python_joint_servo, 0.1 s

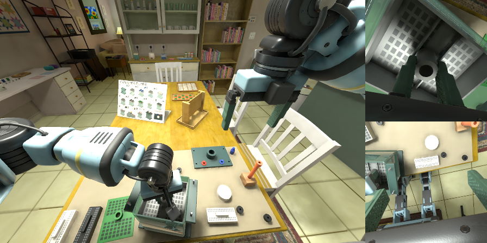R joints 123 42 -65 113 -67 115 -101, 388 -191 430, 0 0 -100, 0 -100 0, 110. L joints 110 20 -101 122 -96 81 -69, 338 38 158, 0 0 -100, -16 99 0, 27. Torso joints 452. Base. Camera 172 -8 618, 78 -7 -62, -9 -100 0
right.servo_j([2.144, 0.728, -1.139, 1.973, -1.173, 2.013, -1.771])
right.gripper.move(0.110)
left.servo_j([1.925, 0.355, -1.761, 2.121, -1.684, 1.413, -1.206])
left.gripper.move(0.027)
torso.move(0.452)
base.move(0.000, 0.000, 0.000)

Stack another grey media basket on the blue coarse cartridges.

right.servo_j([2.148, 0.727, -1.137, 1.972, -1.170, 2.015, -1.769])
left.servo_j([1.890, 0.345, -1.822, 2.105, -1.759, 1.368, -1.196])
left.gripper.move(0.000)
torso.move(0.451)
